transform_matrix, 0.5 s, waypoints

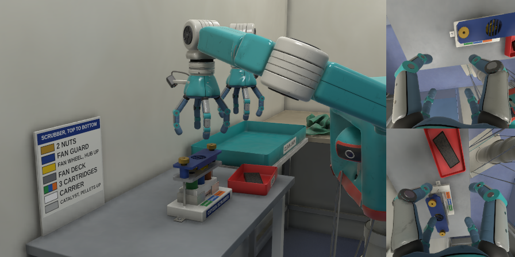R 403 -83 1045, 0 0 -100, -23 97 0, 89, tips 0 -51 123, 51 0 123, 0 51 123, -51 0 123. L 501 153 1046, 1 0 -100, 24 -97 1, 90, tips 0 51 123, 51 0 123, 0 -52 124, -51 0 123. Base. Camera 446 1161 1251, 7 -98 -20, -100 -7 -1
right matrix: -0.973 -0.232 -0.001 0.403 -0.232 0.973 0.000 -0.083 0.001 0.000 -1.000 1.045; gripper: 0.089; thumb: 0.000 -0.051 0.123; index: 0.051 0.000 0.123; middle: 0.000 0.051 0.123; ring: -0.051 0.000 0.123
left matrix: 0.970 0.244 0.007 0.501 0.244 -0.970 -0.004 0.153 0.006 0.005 -1.000 1.046; gripper: 0.090; thumb: 0.000 0.051 0.123; index: 0.051 0.000 0.123; middle: 0.000 -0.052 0.124; ring: -0.051 0.000 0.123
base: 0.000 0.000 0.000

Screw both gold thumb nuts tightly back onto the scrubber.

done
